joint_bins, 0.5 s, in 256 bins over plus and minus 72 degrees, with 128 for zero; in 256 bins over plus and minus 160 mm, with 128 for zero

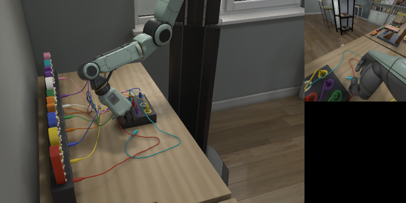R joints 38 22 61 26 -106 -84, 439 -191 98, -44 8 -90, 52 84 -18, 10, tips 23 36 129, 23 78 131, 8 52 90, -14 49 80. Torso joints 827. Base. Camera 1432 187 840, -82 -22 -53, -26 97 -1

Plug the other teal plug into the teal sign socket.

129 132 107 131 139 88 23 128 128 128 128 128 128 128 128 128 128 128 128 128 128 128 128
